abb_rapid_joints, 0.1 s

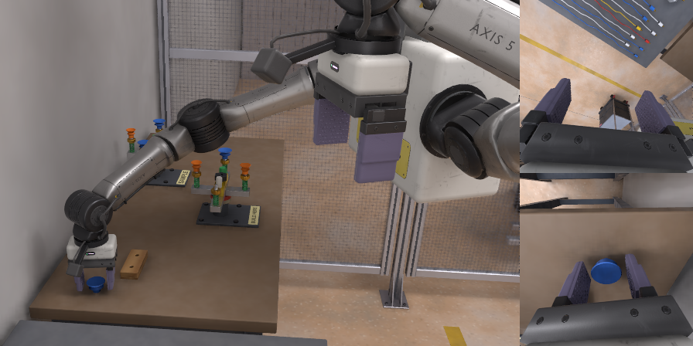R joints 69 14 -94 46 -98 70 -46, 655 -150 876, 0 0 -100, 99 -17 0, 53. L joints 154 71 -123 106 116 -112 34, 381 440 1387, 0 0 -100, 0 -100 0, 94. Torso joints 442. Base. Camera 633 925 1592, -28 -87 -40, -96 29 4
T_ROB_R: MoveAbsJ [69.3,14.0,-94.1,45.8,-98.4,69.6,-46.2], vmax, fine, tool0;
T_ROB_R: g_MoveTo 52.8;
T_ROB_L: MoveAbsJ [154.1,71.2,-123.1,105.5,116.0,-112.3,33.7], vmax, fine, tool0;
T_ROB_L: g_MoveTo 94.0;
Set_torso [442.2];
Set_base [0.0,0.0,0.0];

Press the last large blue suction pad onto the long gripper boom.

T_ROB_R: MoveAbsJ [68.9,13.6,-94.1,44.8,-98.5,69.1,-46.6], vmax, fine, tool0;
Set_base [-0.2,-0.1,0.0];
